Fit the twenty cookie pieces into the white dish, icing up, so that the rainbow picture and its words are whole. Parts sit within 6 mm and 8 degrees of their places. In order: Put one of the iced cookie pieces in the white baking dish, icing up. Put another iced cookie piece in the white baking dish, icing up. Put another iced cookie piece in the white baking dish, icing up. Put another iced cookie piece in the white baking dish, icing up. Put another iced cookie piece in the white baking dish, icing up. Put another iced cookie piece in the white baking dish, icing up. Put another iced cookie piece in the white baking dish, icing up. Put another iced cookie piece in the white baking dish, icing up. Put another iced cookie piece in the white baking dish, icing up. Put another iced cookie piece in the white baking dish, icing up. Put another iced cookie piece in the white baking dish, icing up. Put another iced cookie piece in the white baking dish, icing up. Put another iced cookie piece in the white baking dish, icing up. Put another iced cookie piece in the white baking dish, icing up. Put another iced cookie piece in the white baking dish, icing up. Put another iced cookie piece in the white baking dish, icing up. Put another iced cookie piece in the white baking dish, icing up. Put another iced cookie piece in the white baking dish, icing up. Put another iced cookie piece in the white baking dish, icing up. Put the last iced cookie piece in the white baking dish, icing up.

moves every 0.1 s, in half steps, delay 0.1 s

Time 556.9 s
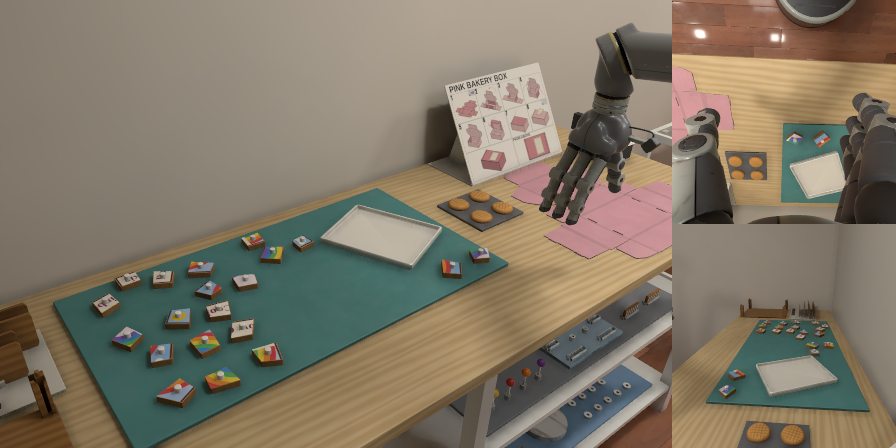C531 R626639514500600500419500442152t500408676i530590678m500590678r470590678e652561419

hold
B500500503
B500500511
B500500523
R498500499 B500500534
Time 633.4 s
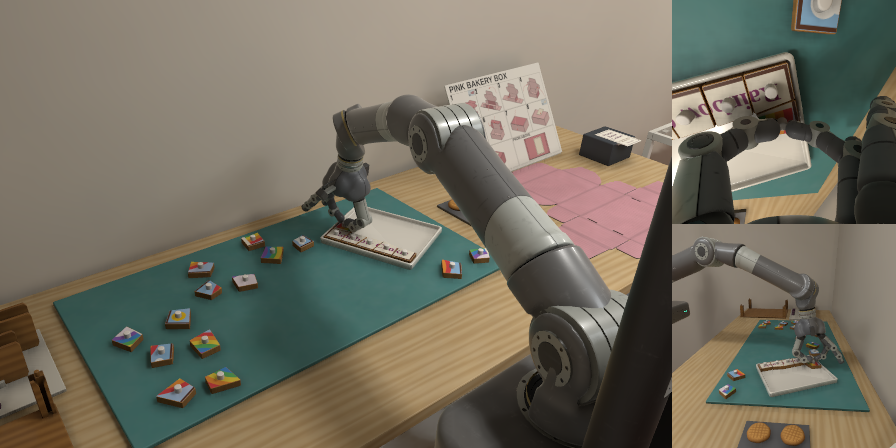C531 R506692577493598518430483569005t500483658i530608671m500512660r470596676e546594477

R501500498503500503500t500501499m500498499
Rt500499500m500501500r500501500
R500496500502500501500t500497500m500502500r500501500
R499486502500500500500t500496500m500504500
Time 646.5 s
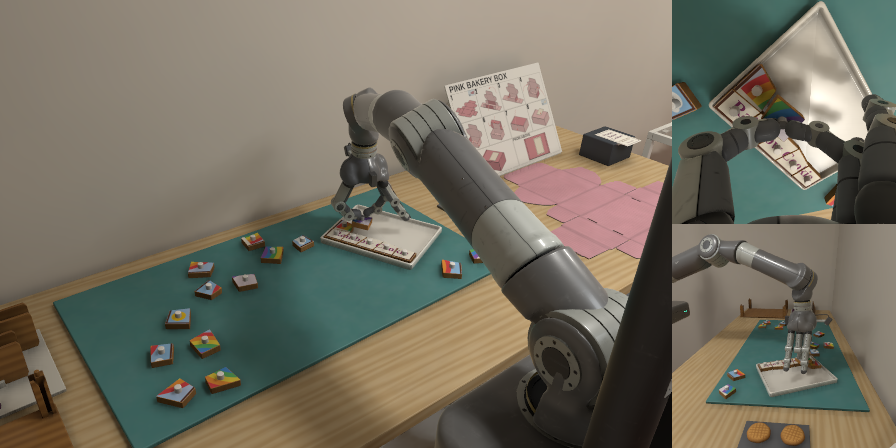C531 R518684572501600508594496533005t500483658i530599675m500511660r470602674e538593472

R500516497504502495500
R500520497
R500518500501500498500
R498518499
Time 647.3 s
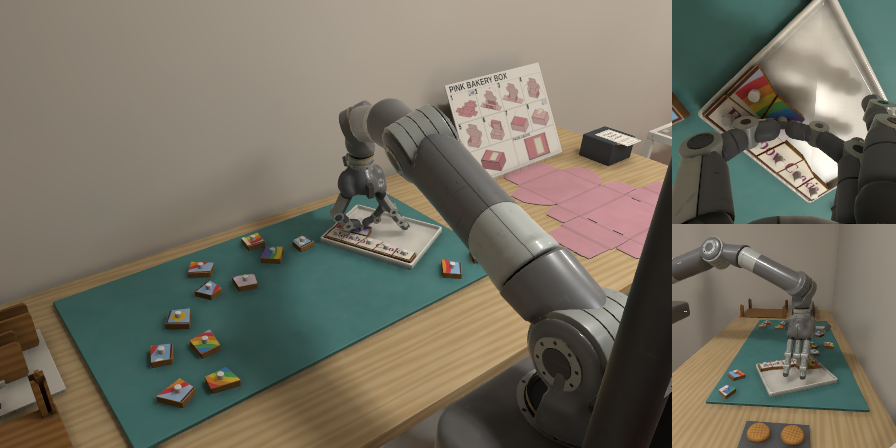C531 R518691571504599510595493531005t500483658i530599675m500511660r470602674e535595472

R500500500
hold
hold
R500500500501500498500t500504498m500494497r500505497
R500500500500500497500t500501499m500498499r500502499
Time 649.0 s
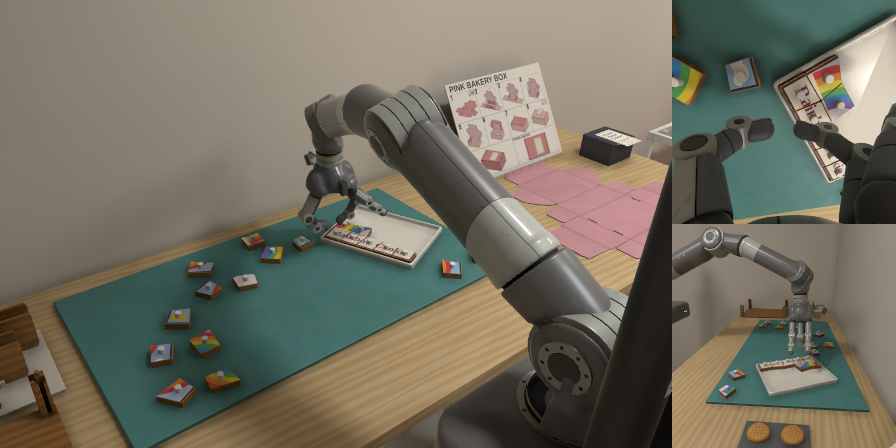C531 R494682553503599512583490555021t500477658i530621660m500521660r470622659e524581456

R404500428501468498500i500505496r500505496
R405498429501468498500r500505496
R405500429501470498500
R405500429501470498500
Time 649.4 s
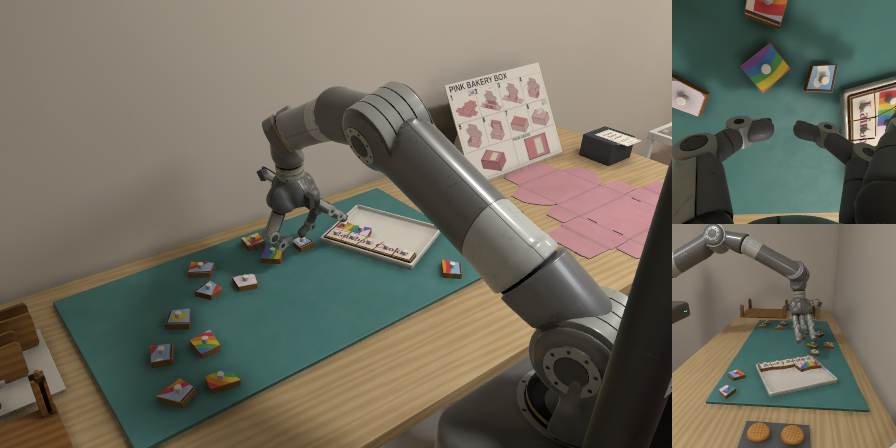C531 R473682537502599515566488574021t500477658i530624657m500521660r470624657e517578446

R412506434503472497500
R422514440501474498500
R443532456500480500500
R467540477500488500500
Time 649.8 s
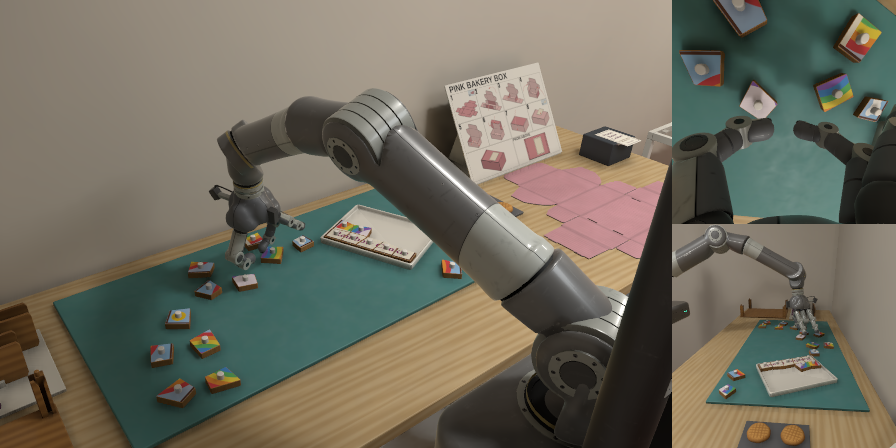C531 R455684523500599516549486586021t500477658i530624658m500521660r470623658e511580440

R487530491
hold
hold
R501498498
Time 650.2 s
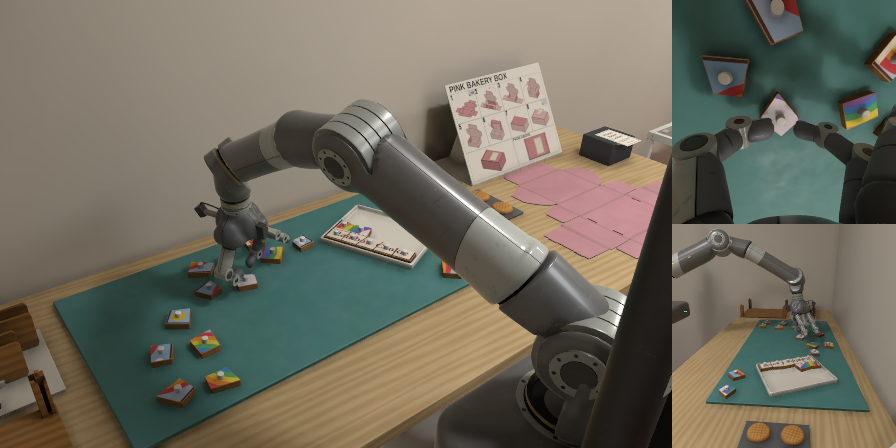C531 R452689521500599516546486587021t500477658i530624658m500521660r470623658e510582440

R500502500t500505500i500501499m500496500
R501510498m500495500
R501518498t500505500m500495500
R501518498t500504500m500495500
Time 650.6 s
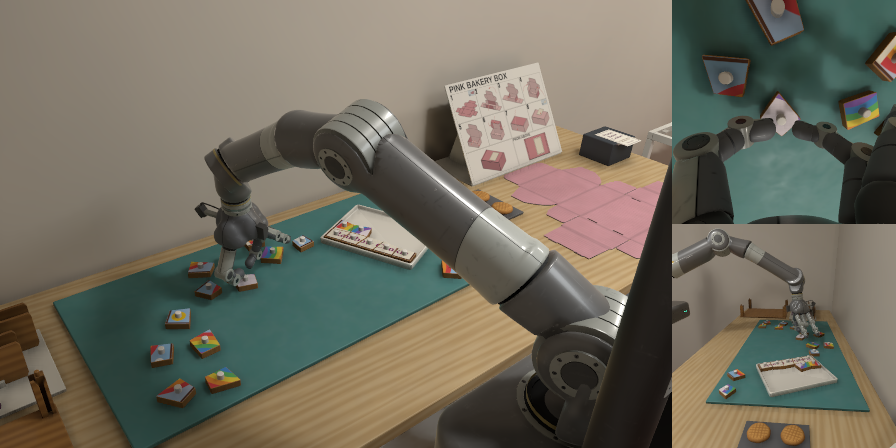C531 R452691520500599516546486587014t500480658i530623659m500517660r470623658e510582440

R500514500t500503500m500495500
Rt500503500m500495500
Rt500504500m500495500
Rt500501499m500500499
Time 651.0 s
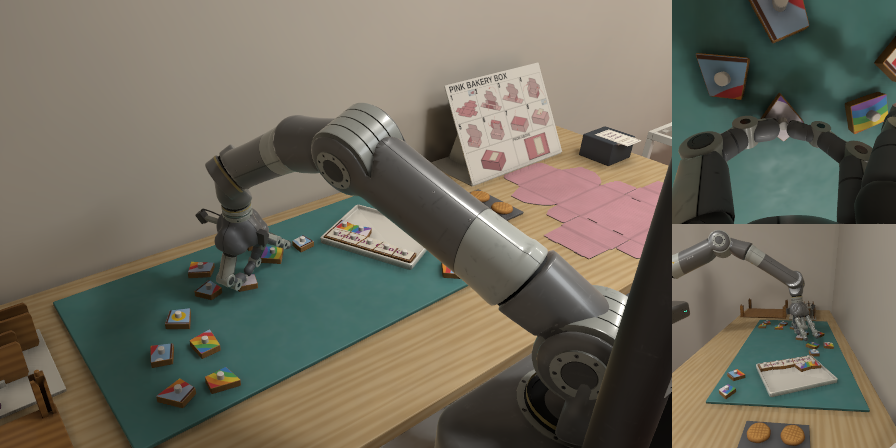C531 R452693520500599516546486587006t500483659i530623659m500512660r470623658e509583440

Rt500501498m500497498r500501499
Rt500502497i500499501m500495496r500498502
R502498501i500495504m500494497r500495504
R500484500t500504498i500493506m500493497r500493506
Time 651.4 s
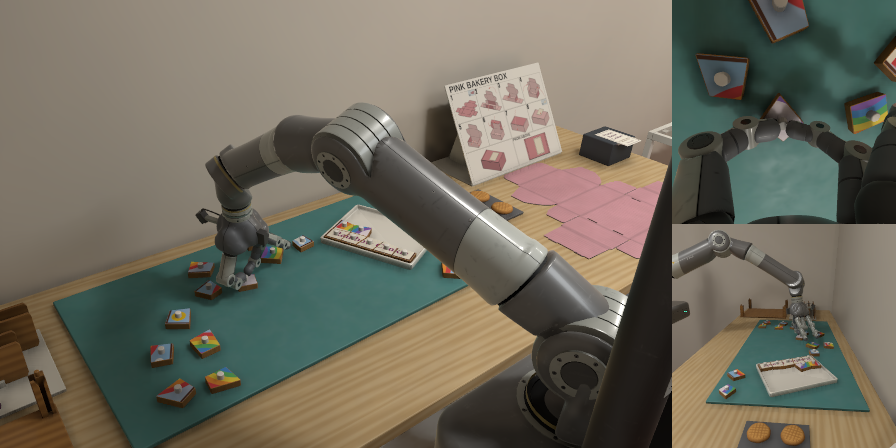C531 R452693520500599516546486587005t500483658i530621660m500512660r470621661e509583440

R502466501i500492506m500493497r500492506
R515452507500504500500i500492506m500492496r500494504
R531446516500510500500t500505497i500493505r500495504
R558454534499518502500i500492505r500493505
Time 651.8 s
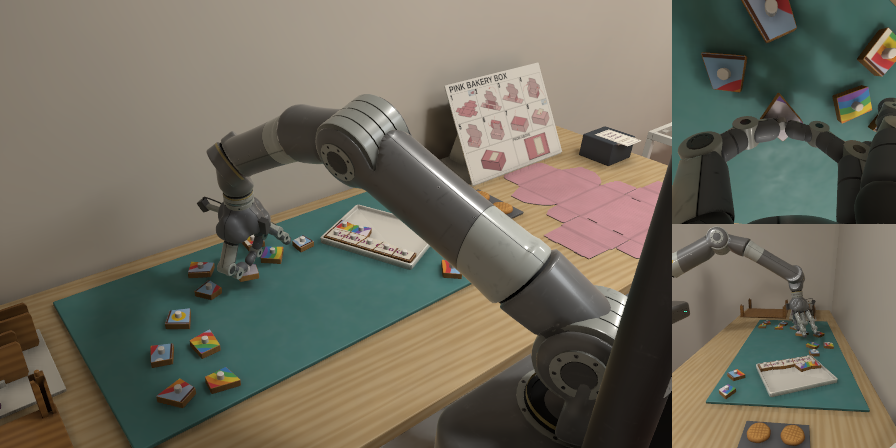C531 R456684522500599516550486586005t500483658i530611668m500511660r470611668e512578439

R583468551497524500500r500492505
R601484561497530500500i500494503r500496502
R607496563499532502500i500494503
R611500564497534503500i500494503r500497501
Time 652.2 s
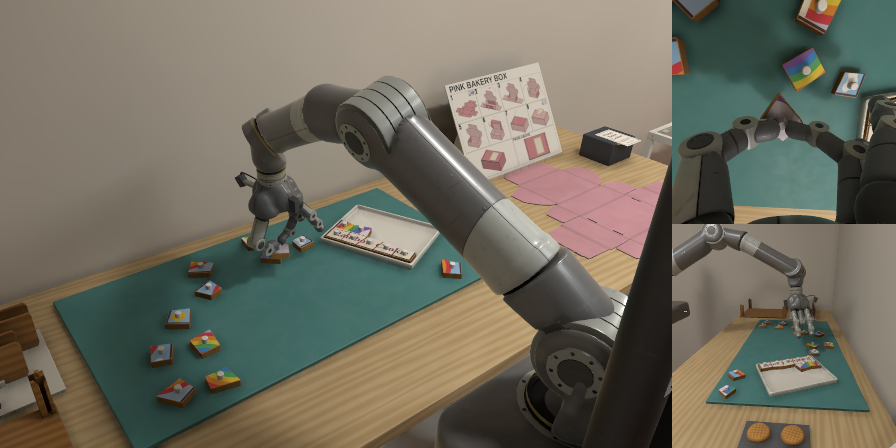C531 R476679535502599515567487573005t500483658i530603672m500511660r470605672e519574445

R611500564496534502500i500494503r500495503
R611500567499534502500i500494503r500494503
R610500566499532502500i500495502r500495503
R611500564499532502500
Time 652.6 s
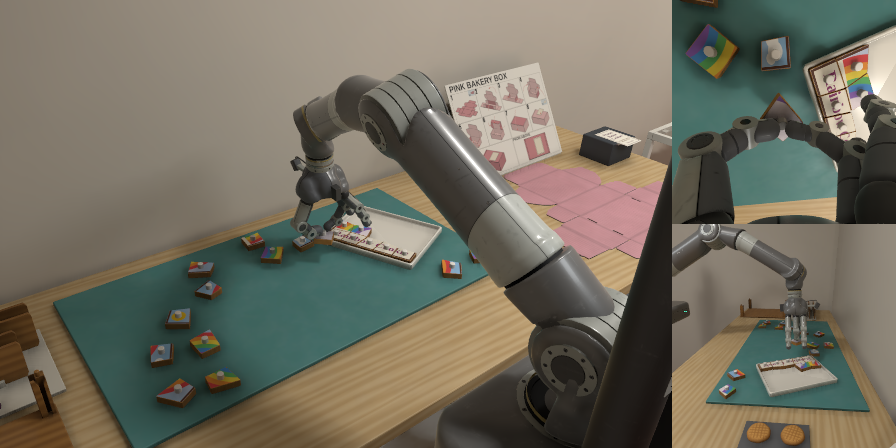C531 R501680550504599512584490554005t500483658i530596676m500511660r470599675e527576454

R611500564499534502500
R602504559500532503500
R589508553500526503500
R567518539502518501500
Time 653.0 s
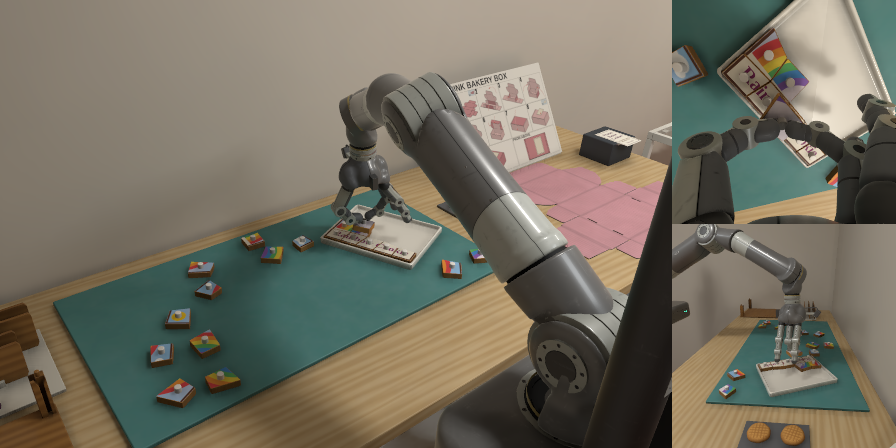C531 R523680563505599510594492532005t500483658i530595676m500511660r470598676e536580464

R541528523500512500500
R515520510
hold
hold
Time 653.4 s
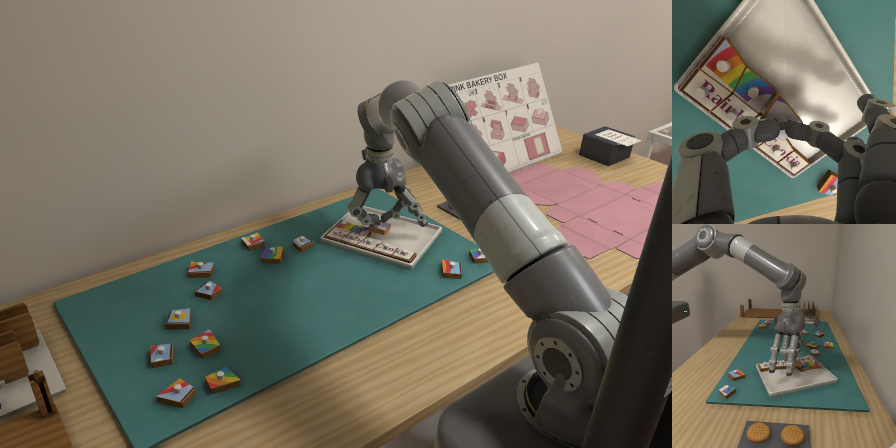C531 R528685567505599509596493527005t500483658i530595676m500511660r470598676e538584468

hold
R500508497502502494500
R500516497504502490500
R498520499502500491500
